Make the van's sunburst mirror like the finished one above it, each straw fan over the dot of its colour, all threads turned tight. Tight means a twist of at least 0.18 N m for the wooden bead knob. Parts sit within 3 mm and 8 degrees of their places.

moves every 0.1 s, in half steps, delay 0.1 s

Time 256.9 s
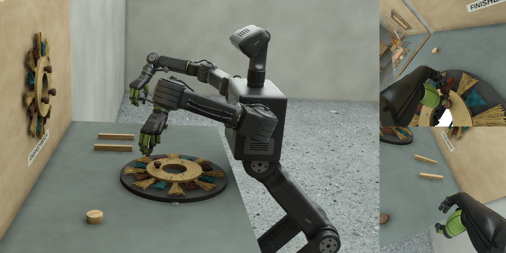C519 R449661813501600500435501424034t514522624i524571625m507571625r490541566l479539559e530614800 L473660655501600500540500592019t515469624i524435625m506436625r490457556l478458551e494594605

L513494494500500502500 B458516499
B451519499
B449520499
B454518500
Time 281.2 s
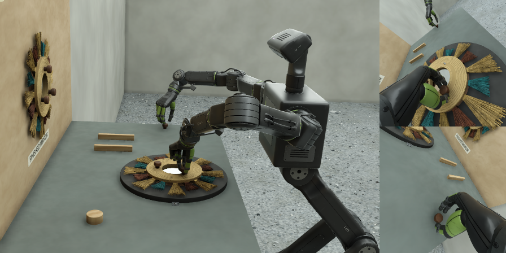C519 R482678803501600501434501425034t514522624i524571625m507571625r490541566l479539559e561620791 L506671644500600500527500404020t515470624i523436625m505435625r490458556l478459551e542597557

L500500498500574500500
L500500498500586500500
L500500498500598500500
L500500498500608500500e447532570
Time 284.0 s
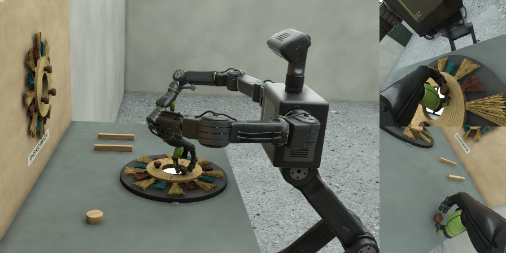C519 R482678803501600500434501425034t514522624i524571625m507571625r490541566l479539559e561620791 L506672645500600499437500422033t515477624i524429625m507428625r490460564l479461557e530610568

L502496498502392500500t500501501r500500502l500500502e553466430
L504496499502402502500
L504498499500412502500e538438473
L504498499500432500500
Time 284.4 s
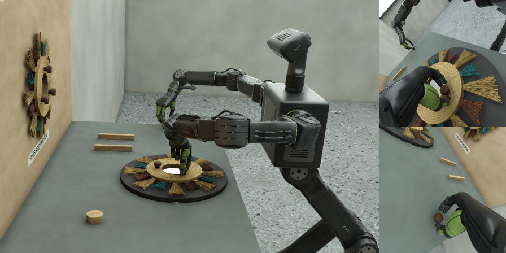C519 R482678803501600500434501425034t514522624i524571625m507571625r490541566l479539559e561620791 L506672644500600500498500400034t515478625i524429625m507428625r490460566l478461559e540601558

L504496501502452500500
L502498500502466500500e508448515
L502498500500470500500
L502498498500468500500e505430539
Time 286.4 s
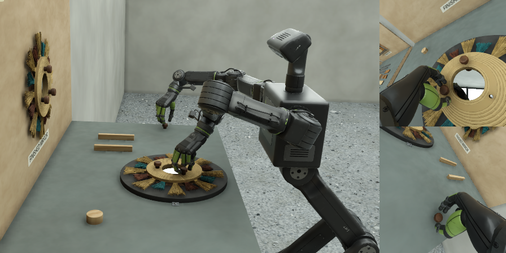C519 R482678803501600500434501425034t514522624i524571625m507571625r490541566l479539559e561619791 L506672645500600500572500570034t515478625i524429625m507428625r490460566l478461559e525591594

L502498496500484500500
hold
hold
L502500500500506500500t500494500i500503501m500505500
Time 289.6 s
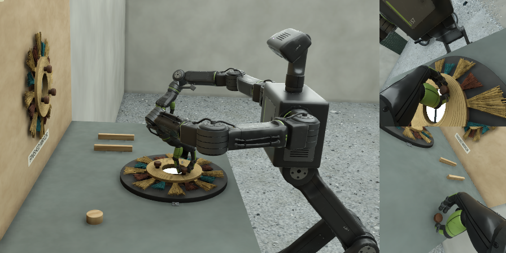C519 R482678803501600501434501425034t514522624i524571625m507571625r490541566l479539559e561620791 L505672645500600501403501475019t516470624i524436626m506435625r490458556l478458551e523616584

L502498502498602502500e482470578
L502498502498584502500
L502498500498558502500e492480543
L502498500498528502500
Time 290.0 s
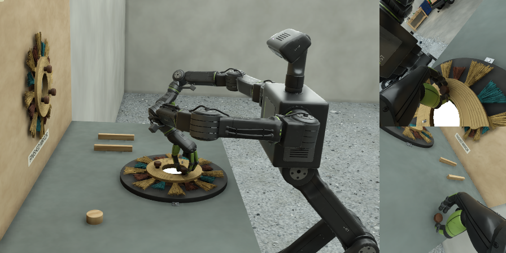C519 R482678803501600501434501425034t514522624i524571625m507571625r490541566l479539559e561620791 L505672645501600501409500541019t516470624i524436626m506436625r490457556l478458551e520612596

hold
hold
L502498498500500500500
hold
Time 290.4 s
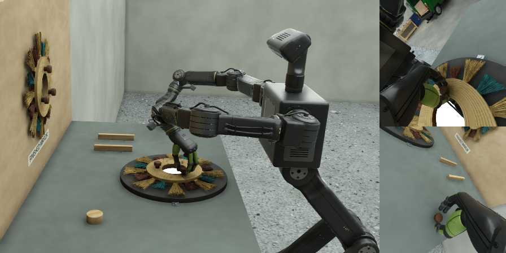C519 R482678803501600501434501425034t514522624i524571625m507571625r490541566l479539559e561619791 L505672645501600501412501548019t515470624i524436626m506435626r490457556l478458551e520612596

hold
hold
L504498501498496504500t499488497i499506499m500505498
L504498501498492504500t500497500i500501500m500501500
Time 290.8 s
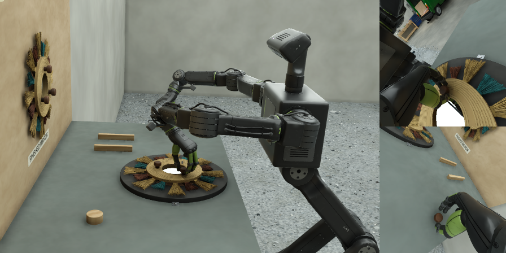C519 R482678803501600500434501425034t514522624i524571625m507571625r490541566l479539559e561619791 L505672645502600501412501547019t515470624i524436626m506435626r490457556l478458551e520612596

L502498500499480504500t500502500i500498500m500498500
L502498500500464502500t500503500i500496500m500496500
L502500498498432502500t500506499i500493499m500493499r500501501l500500501e506504469
L501500496498404502500t500507499i499493499r500502503l500502504
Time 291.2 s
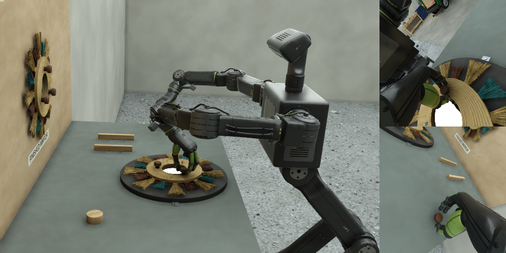C519 R482678803501600500434501425034t514522624i524571625m507571625r490541566l479539559e561619791 L506672645501600501404500528025t515473625i524433626m506433626r490457556l478458551e521613592

L501498494500392502500t500505500i500496500m500497500r500501503l500501503e522504422
L503498494500390500500t500502500r500502506l501502505
L502498496500388500500i500501500m501501500r500500504l501500503e538494412
L504498499500388500500t500499500r500501503l500500503
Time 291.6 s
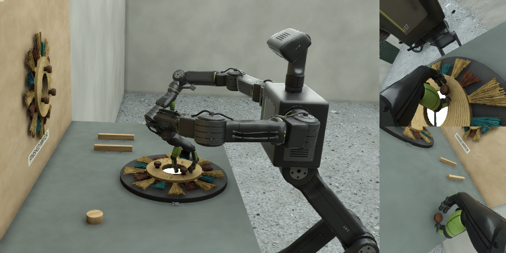C519 R482678803501600500434501425034t514522624i524571625m507571625r490541566l479539559e561619791 L505672645500600500413500451036t515479624i524428626m506428625r490459561l478460556e527613574

L504496497500388502500r500500502l500500502e551478416
L504498497500390502500r500500502
L504498499502400502500r500500502e547460446
L504498499502410502500r500500502l501500501
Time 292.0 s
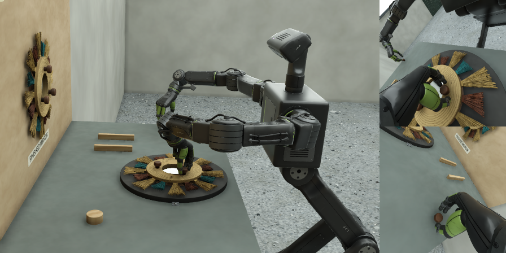C519 R482678803501600500434501425034t514522624i524571625m507571625r490541566l479539559e561620791 L506672645500600499477499403034t515478624i524429625m507429625r490459564l478460558e538607559

L504498501502422500500e528430489
L504498501502440500500
L502498500500452500500l500501501e509426523
L502498498500456500500
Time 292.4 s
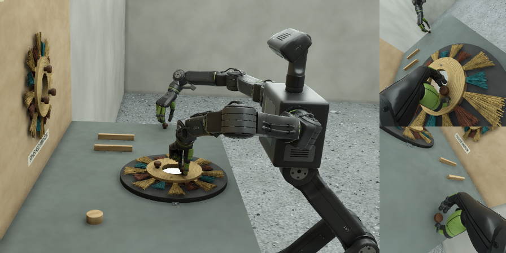C519 R482678803501600500434501425034t514522624i524571625m507571625r490541566l479539559e561619791 L506672645500600500528500404034t515478624i524429625m507429625r490459565l479460559e542592559

L502498498500456500500e506440531
L504498499500454498500e502476512
L504498499500450500500e495522489
L500498498500446500500e489552478
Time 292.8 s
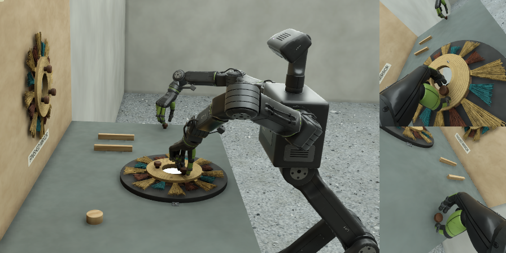C519 R482678803501600500434501425034t514522624i524571625m507571625r490541566l479539559e561619791 L506672645501600500558499419034t515478624i524429625m507429625r490459566l478461560e543587561

L498498498500444502500
L500498498500436502500
L502496502500416500500
L502496502500400500500
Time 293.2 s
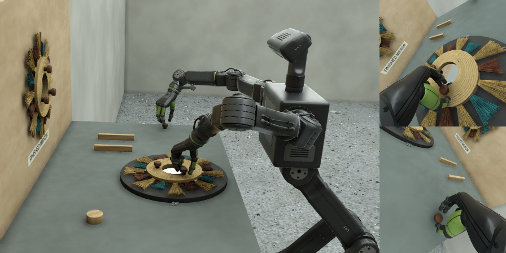C519 R482678803501600501434501425034t514522624i524571625m507571625r490541566l479539559e561619791 L506672644500600500588500453034t515478624i524429625m507429625r490459566l478461560e538594564

L502498500500392500500e446496592
L502500498500390500500
L500500498498388500500e454502607
L502500498498394500500
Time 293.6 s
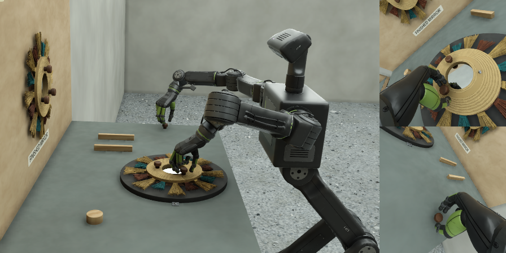C519 R482678803501600500434501425034t514522624i524571625m507571625r490541566l479539559e561620791 L506672645500600501596500530034t515478624i524429625m507429625r490459566l478461560e527594583

L502498498498412500500
L502498498498436500500
L502498498498466500500
hold
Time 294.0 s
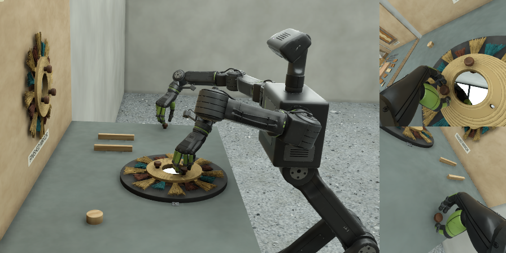C519 R482678803501600500434501425034t514522624i524571625m507571625r490541566l479539559e561619791 L506672645500600500564500577034t515478624i524429625m507429625r490459566l478461560e523597594

hold
hold
L502500498502504500500t500492500i500508500m500508500
L502500498502512500500t500488500i500511500m500512500
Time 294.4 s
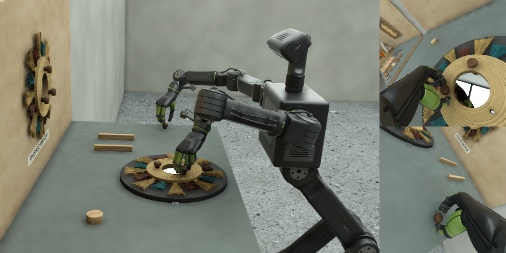C519 R482678803501600500434501425034t514522624i524571625m507571625r490541566l479539559e561619791 L506672645500600499563500578034t515478624i524429625m507429625r490459566l478461560e523597593

L504498497502528500500t500494500i500506500m500505500e506490483
L504498499500546500500t500498499i499500499m499500499l501499499
L504498499500574500500t500492497i499502498m499502497r500500497l501499498
L502498498502598500500t501486495i499506498m499505497l501500497e530488421
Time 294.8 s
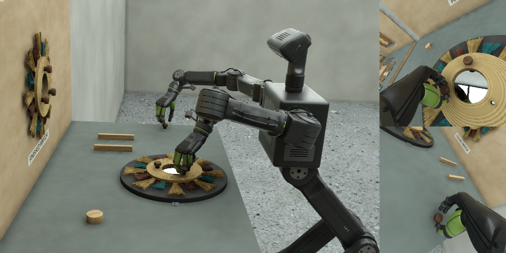C519 R482678803501600500434501425034t514522624i524571625m507571625r490541566l479539559e561619791 L506672645500600500581500559023t516471624i524433625m506434625r490459566l479461559e526595586

L502498498502608500500t500488496i499507498r500500497l501500497
L502498496500608500500t500487496i499508498m500508498r500500497e549498403
L502498496500610500500r500500497l501500498
L502498498502606500500l500500498e555498418
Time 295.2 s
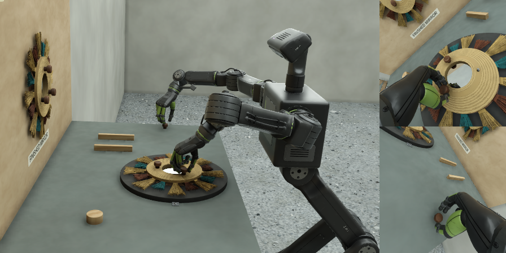C519 R482678803501600500434501425034t514522624i524571625m507571625r490541566l479539559e561620791 L506672645501600500599499484020t516469623i524435625m505435624r490459562l479461556e536595566

L502498498502590500500r500500497l500500498
L504498499502572500500e527474481
L504500499502562500500t499487496r500499497l500499498
L504498499500558500500
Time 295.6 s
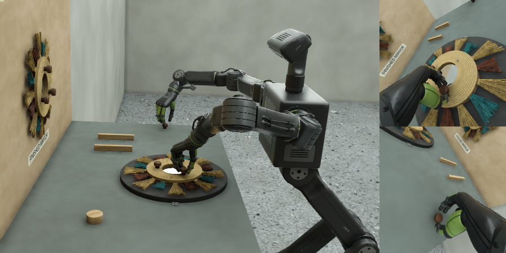C519 R482678803501600500434501425034t514522624i524571625m507571625r490541566l479539559e561619791 L506672645500600500566500425020t515469623i524435625m505435625r490460558l479460553e542590559

L502498498500552500500
L500498498502548500500r500499499l500499499e495532489
L500498498502548500500e494570471
L500498498500548500500
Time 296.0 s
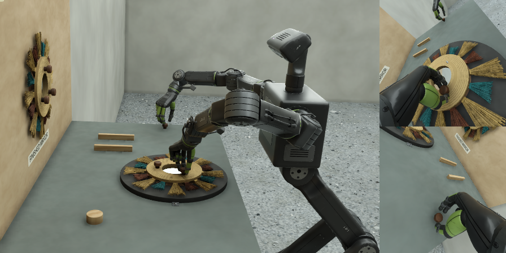C519 R482678803501600500434501425034t514522624i524571625m507571625r490541566l479539559e561619791 L506672645500600501539500408020t515470624i524436625m505435625r490458557l478459552e543595557

L500500498500558502500r499499499l500499499
L502498498500572502500
L500498498500582500500
L500500498500594500500
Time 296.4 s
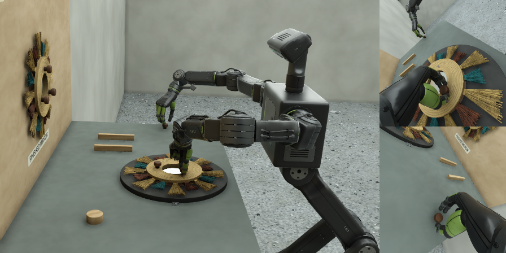C519 R482678803501600500434501425034t514522624i524571625m507571625r490541566l479539559e561620791 L506672644500600500494500400020t515470624i524436625m505435625r490458556l478458551e538608558

L500498498502604502500e450536562
L500498500502610502500
L500500500500612502500e448512590
L502500500500610502500
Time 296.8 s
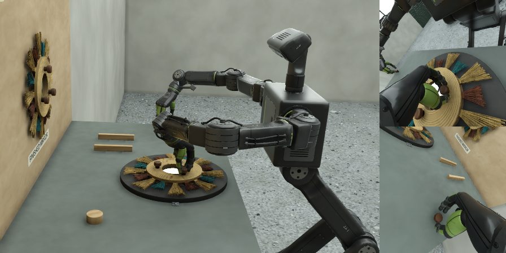C519 R482678803501600501434501425034t514522624i524571625m507571625r490541566l479539559e561619791 L505672645500600501419501441020t515470624i524436625m506435625r490458556l478458551e528615573

L502498500498610502500e461494596
L502498500498610502500
L502498500498608502500e477494582
L502500500498592502500e485484567
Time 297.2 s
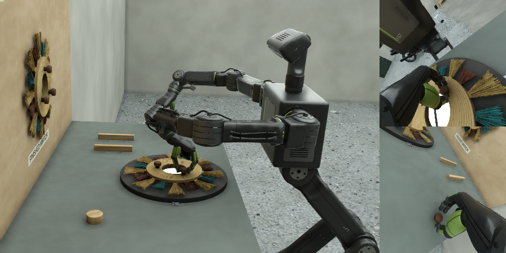C519 R482678803501600500434501425034t514522624i524571625m507571625r490541566l479539559e561620791 L505672645500600501400500507020t516470624i524436625m506436625r490458556l478458551e521614591

L502498500498570502500e494470548
L502498500500538502500
L502498498500514502500t498486496m501506498
hold
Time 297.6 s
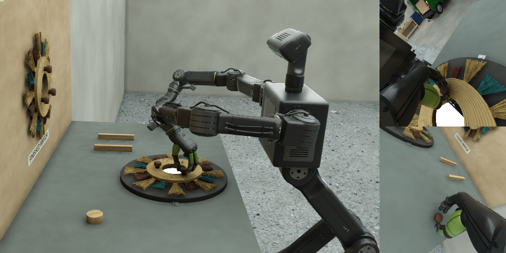C519 R482678803501600500434501425034t514522624i524571625m507571625r490541566l479539559e561619791 L505672645501600501412500547020t516470624i524436625m506436625r490458556l478458551e520611596

hold
L502498498498496502500t499493498i499503499m500503499
L502500498498490502500t501500500i499500500m499500500
L502500498499480504500t500502500i500498500m499498500e500492498
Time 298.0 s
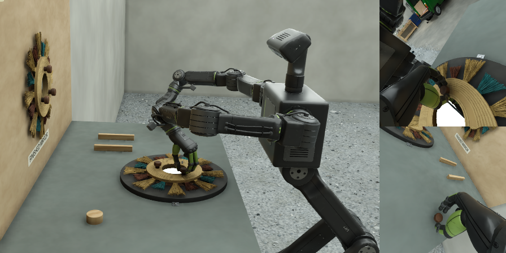C519 R482678803501600500434501425034t514522624i524571625m507571625r490541566l479539559e561619791 L505672645501600501411501546020t516471624i524436625m507435625r490458556l478458551e520611596

L502500498499464504500t500504500i500496500m499496500
L502500496500432502500t500504500i500496500m500496500
L501500496500404500500i500497500e514506441
L501498494500392500500t500502500m500498500r500501502l500501501
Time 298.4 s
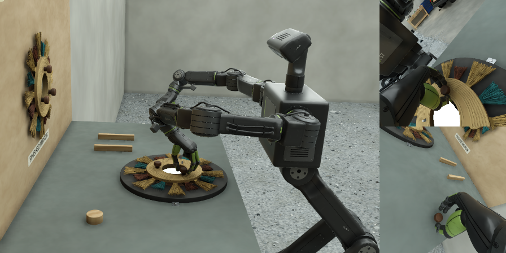C519 R482678803501600500434501425034t514522624i524571625m507571625r490541566l479539559e561620791 L506672645500600500401500510029t516475624i524431625m506431625r490458556l478458551e522611589

L503498494500388500500t500502500i500499500m500498500r501503503l501502505e529498415
L504498497500388500500r500502506l500501503
L502498498500388500500t499502500i500499500r500501504l501502506e546488411
L502498498502388500500i500499501r500500503
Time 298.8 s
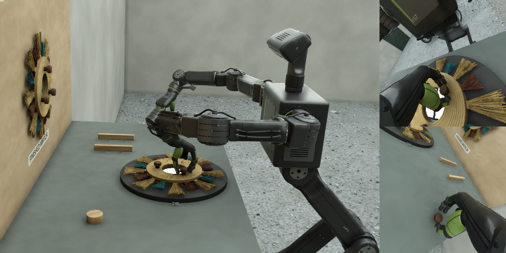C519 R482678803501600500434501425034t514522624i524571625m507571625r490541566l479539559e561619791 L506672645500600500425500434032t516477624i524430625m506429625r490460560l478460555e530610570

L504498499502390502500r500500502e554468426
L504498499500398502500m501500500r500500502l500500502
L504498499500406500500r500500502e540436469
L504498499502426500500r500500502
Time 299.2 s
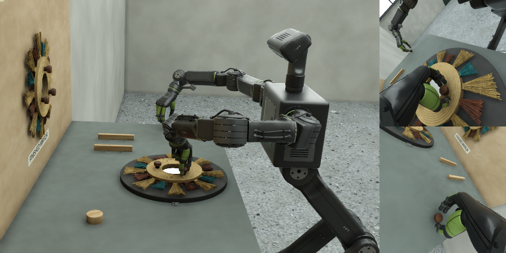C519 R482678803501600500434501425034t514522624i524571625m507571625r490541566l479539559e561619791 L506672645500600500494500400034t515478624i524429626m506429625r490460563l478461559e539601558

L504496499502454500500r500500502
L502498500500472500500
L502500498500478500500
L502498498500480500500e504460519
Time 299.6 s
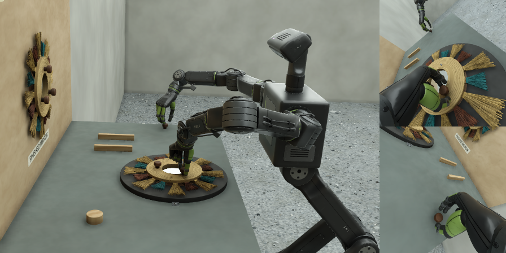C519 R482678803501600500434501425034t514522624i524571625m507571625r490541566l479539559e561619791 L506672645500600500529500404034t515478624i524429626m507429625r490460566l478461559e542592559

L502498498500480500500
L502498500500480500500
L504498501500480500500e502442545
L502498500500480500500
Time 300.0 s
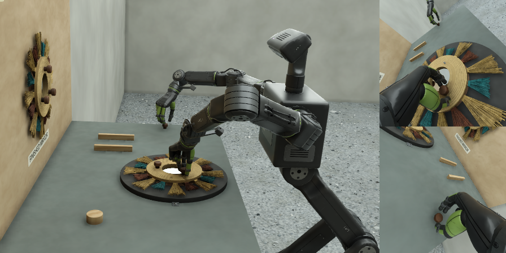C519 R482678803501600500434501425034t514522624i524571625m507571625r490541566l479539559e561620791 L506672645500600501541500409034t515478624i524429626m507429625r490460566l478461559e543581566

L502498496500478500500e505440557
L504498497500478500500e503474525
L506500499500466498500
L500500498500448500500
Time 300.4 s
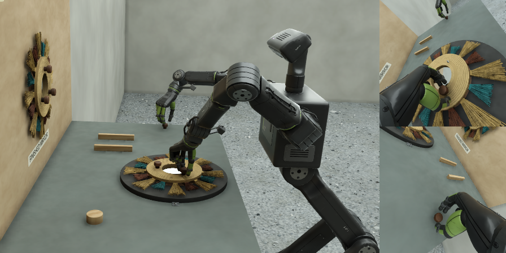C519 R482678803501600500434501425034t514522624i524571625m507571625r490541566l479539559e561620791 L507672645501600500555500417034t515478624i524429626m507429625r490460566l478461559e543577569

L497498496500438502500
L498496498500432502500
L502496502500414500500e463520534
L502498502500398500500
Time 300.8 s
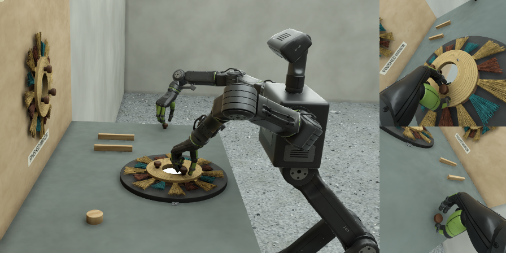C519 R482678803501600501434501425034t514522624i524571625m507571625r490541566l479539559e561619791 L506673644501600500587500452034t515478624i524429626m507429625r490460566l478461559e538587567

L502500500500390500500e448500592
L502500498498388500500
L500498498498388500500e458504606
L502500498498394500500e461530584
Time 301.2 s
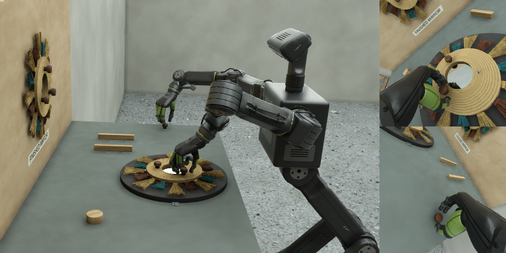C519 R482678803501600500434501425034t514522624i524571625m507571625r490541566l479539559e561619791 L506672645500600501595500530034t515478624i524429626m507429625r490460566l478461559e528588586

L504500499498412498500
L504500497498436498500
L502498496498466500500
L502500498
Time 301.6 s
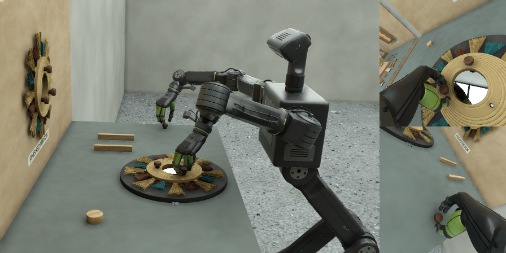C519 R482678803501600501434501425034t514522624i524571625m507571625r490541566l479539559e561619791 L506673645500600500564500577034t515478624i524429626m507429625r490460566l478461559e524593595

hold
hold
hold
L500498498500504500500t500499501i500504500m500502500
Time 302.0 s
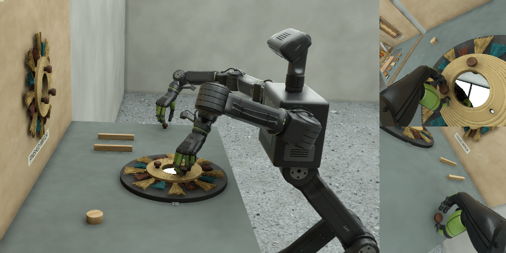C519 R482678803501600500434501425034t514522624i524571625m507571625r490541566l479539559e561619791 L506673645500600500562500578034t515478624i524429626m507429625r490460566l478461559e524593596

L500498498502512500500t500489501i500512500m500512500
L502498496502528500500i500506499
L504498497500546500500t500492500i500502500m500502500
L504498499500576500500t500497498i499503498m499501498
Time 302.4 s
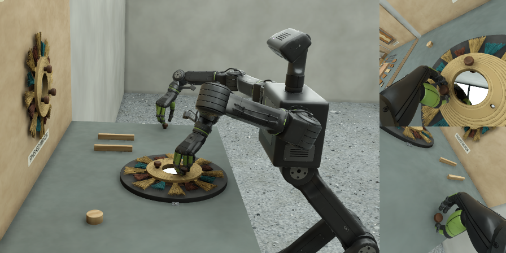C519 R482678803501600500434501425034t514522624i524571625m507571625r490541566l479539559e561619791 L506673645500600500577500564023t516472626i524434626m507435627r490460566l478461559e525592591

L504498499502600500500t500491496i499508498m499504497r500499498l501500498e530488425
L502498498502610500500t500485494i499511496m499508496r500500497
L504498497502612502500i499510497l501499497e547502401
L504496497502610502500i498511497m500509497r500500497
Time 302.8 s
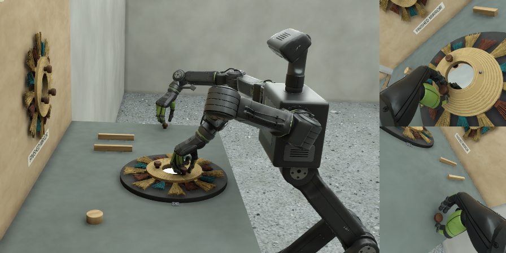C519 R482678803501600500434501425034t514522624i524571625m507571625r490541566l479539559e561619791 L506673645501600500600499492021t515470624i524435625m506435625r490460563l479461557e533591572

L502496498500606500500r500500497l501500498e550498426
L502496498502588500500l500500498e540486457
L502496498502566500500r500500497l500500498
L504496499502554500500
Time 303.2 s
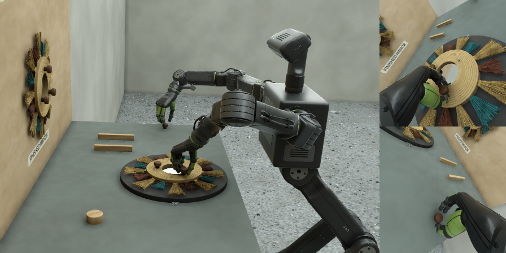C519 R482678803501600500434501425034t514522624i524571625m507571625r490541566l479539559e561620791 L506673645500600500574500433021t515470624i524436625m506435625r490460560l479460554e541589562

L504498499502552500500r500499497l500499498e509448525
L502496498502546500500e504450531
L500496498500540500500e499496506
L500496498500536500500t502485496r500499499l500499498
